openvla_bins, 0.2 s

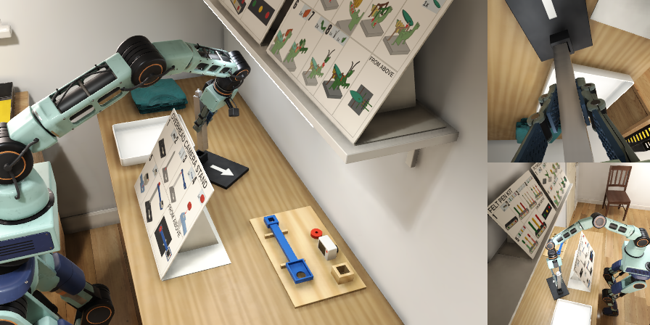R -136 -126 1662, -40 53 75, -61 46 -65, 24. Base. Camera 1788, 0 -81 -58

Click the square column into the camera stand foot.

122 130 137 129 121 126 0 128 128 128
